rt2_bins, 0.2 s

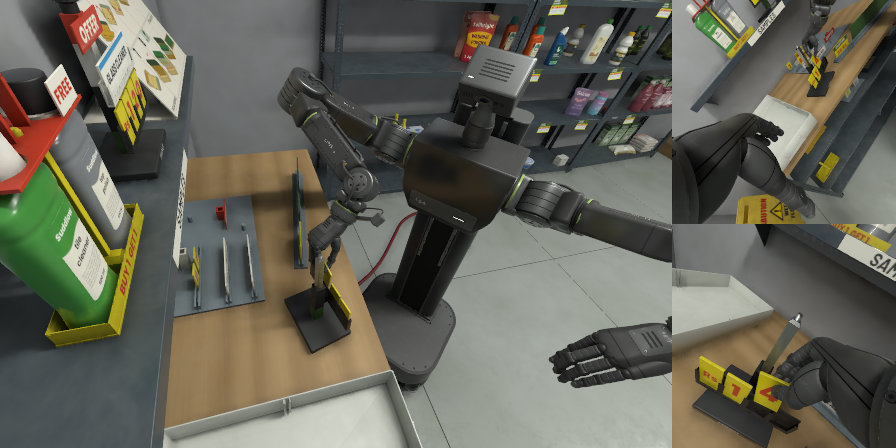R 494 -136 1019, 17 18 -97, 90 -44 7, 0, tips 13 32 104, 20 44 105, 6 44 105, -8 36 47, -18 35 43. L 482 341 1147, 1 0 -100, -55 84 0, 81, tips 13 10 103, 18 -89 104, 3 -90 105, -11 -90 102, -24 -88 86. Base. Camera 885 118 1609, -61 -37 -70, -58 81 7

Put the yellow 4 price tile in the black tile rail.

0 129 130 127 129 127 134 253 128 128 128 128 128 128 128 128 128 128 128 128 128 128 128 128 128 128 128 128 128 0 128 128 128 128 128 128 128 128 128 128 128 128 128 128 128 128 128 128
